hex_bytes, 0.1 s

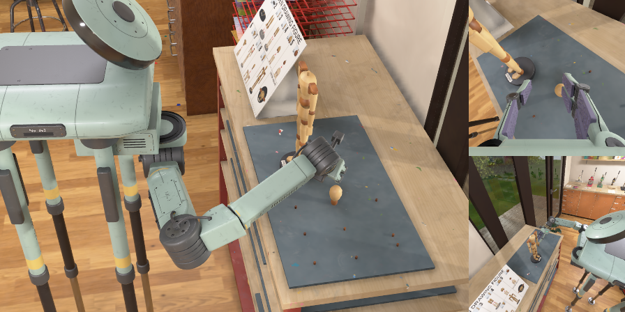R 256 1151 1260, 22 74 64, 86 16 -48, 56. Base. Camera 1293, 0 66 75, 100 -1 0

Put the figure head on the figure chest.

7EA81080B7C57E6821898800800800
